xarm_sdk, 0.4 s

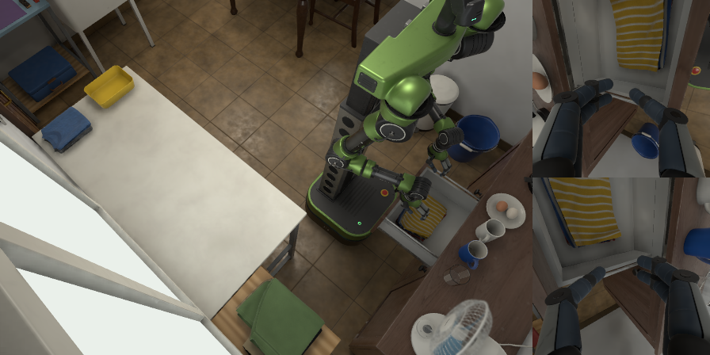R 338 -152 255, 55 8 -83, 84 1 55, 44, tips 0 -31 146, 12 30 147, -12 30 147. L 301 102 252, 52 -11 -85, -84 8 -53, 22, tips 0 20 146, 12 -20 147, -12 -20 147. Base. Camera 230 -973 1827, -30 29 -91, 74 67 -3
right.set_servo_cartesian([338.0, -151.8, 255.1, 146.6, -3.5, 92.7])
right.set_gripper_position(294)
right.move_thumb(0.0, -30.9, 145.5)
right.move_index(11.5, 29.9, 146.7)
right.move_middle(-11.5, 29.7, 146.5)
left.set_servo_cartesian([301.5, 102.2, 251.6, -147.9, -3.0, -97.5])
left.set_gripper_position(151)
left.move_thumb(0.0, 19.8, 145.7)
left.move_index(11.5, -19.5, 146.7)
left.move_middle(-11.5, -19.8, 146.8)
base.move(0.0, 0.0, 0.0)

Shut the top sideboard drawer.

right.set_servo_cartesian([319.5, -158.4, 266.1, 145.1, -3.5, 92.8])
right.set_gripper_position(296)
right.move_thumb(0.0, -31.0, 145.5)
right.move_index(11.5, 30.4, 146.7)
right.move_middle(-11.5, 29.4, 146.4)
left.set_servo_cartesian([234.0, 106.3, 251.2, -147.4, -3.1, -97.5])
left.set_gripper_position(62)
left.move_thumb(0.0, 16.2, 145.2)
left.move_index(11.5, -16.3, 146.3)
left.move_middle(-11.5, -15.9, 146.5)
